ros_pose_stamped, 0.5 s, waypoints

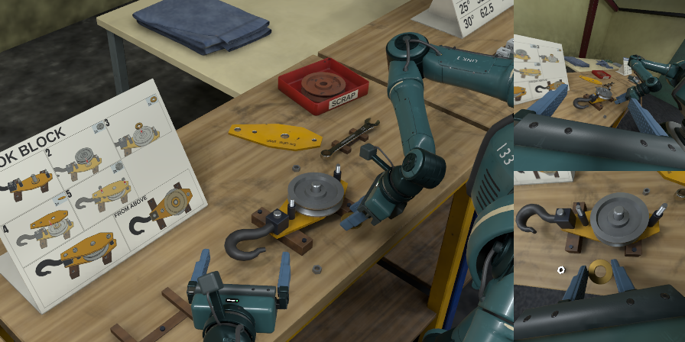R 367 -36 75, 58 -5 -81, -7 -100 1, 43. L 438 320 261, 28 -96 -7, -95 -29 7, 110. Base. Camera 141 946 996, 31 -71 -63, -91 -40 0
right_pose: {position: {x: 0.3667, y: -0.0360, z: 0.0753}, orientation: {x: 0.952, y: -0.032, z: 0.304, w: 0.016}}
right_gripper: {position: 0.0426}
left_pose: {position: {x: 0.4378, y: 0.3198, z: 0.2611}, orientation: {x: 0.602, y: -0.416, z: 0.531, w: 0.428}}
left_gripper: {position: 0.1100}
base: {forward: 0.0000, left: 0.0000, turn_left: 0.000}

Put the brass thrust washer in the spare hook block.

right_pose: {position: {x: 0.4429, y: -0.0853, z: 0.1084}, orientation: {x: 0.952, y: 0.058, z: 0.300, w: -0.017}}
right_gripper: {position: 0.0327}
left_pose: {position: {x: 0.4377, y: 0.3195, z: 0.2607}, orientation: {x: 0.602, y: -0.416, z: 0.531, w: 0.428}}
base: {forward: 0.0000, left: -0.0001, turn_left: 0.000}
